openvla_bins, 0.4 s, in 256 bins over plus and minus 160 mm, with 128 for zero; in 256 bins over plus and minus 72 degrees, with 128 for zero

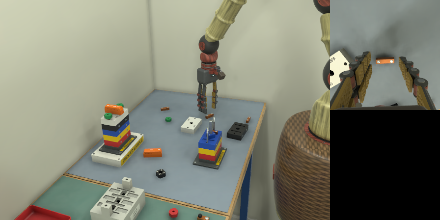R 191 -18 1463, 5 89 45, 82 -29 50, 52. Camera 705, -5 -89 -45

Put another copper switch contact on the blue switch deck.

128 142 134 129 128 128 67
